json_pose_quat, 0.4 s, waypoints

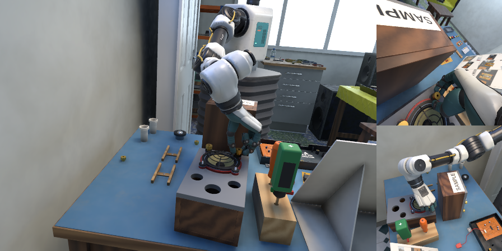R 470 -523 140, -3 -6 -100, 41 91 -6, 18, tips 15 31 125, 23 64 125, 6 63 125, -10 40 64, -21 39 59. Base. Camera 893 -1044 456, -73 58 -36, 60 80 7
{"arm": {"position": [0.470, -0.523, 0.140], "rotation": [0.008, -0.213, -0.977, 0.031], "gripper": 0.018, "thumb": [0.015, 0.031, 0.125], "index": [0.023, 0.064, 0.125], "middle": [0.006, 0.063, 0.125], "ring": [-0.010, 0.040, 0.064], "little": [-0.021, 0.039, 0.059]}, "base": [0.000, 0.000, 0.000]}

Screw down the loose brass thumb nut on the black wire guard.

{"arm": {"position": [0.469, -0.523, 0.139], "rotation": [0.010, -0.214, -0.976, 0.033], "gripper": 0.020, "thumb": [0.016, 0.029, 0.124], "index": [0.023, 0.063, 0.125], "ring": [-0.010, 0.040, 0.066], "little": [-0.021, 0.040, 0.058]}}
